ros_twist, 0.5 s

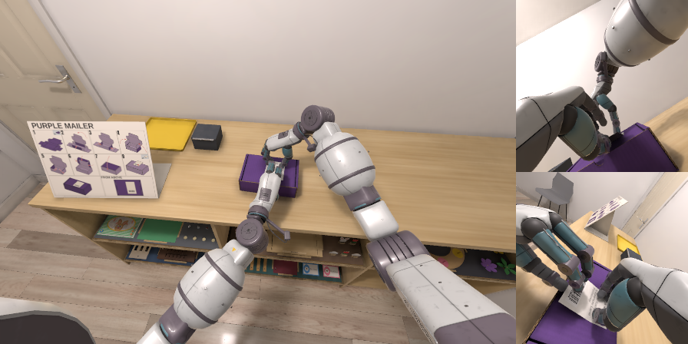R 698 -12 89, 1 0 -100, 16 99 0, 23, tips 24 37 153, 30 80 154, 6 81 154. L 611 -9 109, 84 -11 -53, -52 7 -85, 25, tips 22 -35 153, 30 -80 154, 6 -81 154. Base. Head 6 50. Camera 121 7 710, 64 6 -76, 10 -100 0

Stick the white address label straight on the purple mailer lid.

right_twist: {linear: {x: 0.000, y: -0.001, z: 0.000}, angular: {x: 0.00, y: 0.00, z: 0.00}}
right_gripper: {position: 0.028}
right_thumb: {thumb_x: 0.000, thumb_y: 0.000, thumb_z: 0.000}
right_index: {index_x: 0.000, index_y: 0.002, index_z: 0.001}
right_middle: {middle_x: 0.000, middle_y: 0.000, middle_z: 0.000}
left_twist: {linear: {x: -0.054, y: 0.033, z: 0.025}, angular: {x: 0.00, y: 0.03, z: 0.00}}
left_gripper: {position: 0.025}
left_thumb: {thumb_x: 0.000, thumb_y: 0.000, thumb_z: 0.000}
left_index: {index_x: 0.000, index_y: 0.000, index_z: 0.000}
left_middle: {middle_x: 0.000, middle_y: 0.000, middle_z: 0.000}
cmd_vel: {linear: {x: 0.000, y: 0.000}, angular: {z: 0.000}}
head: {pan: 0.00, tilt: 0.00}
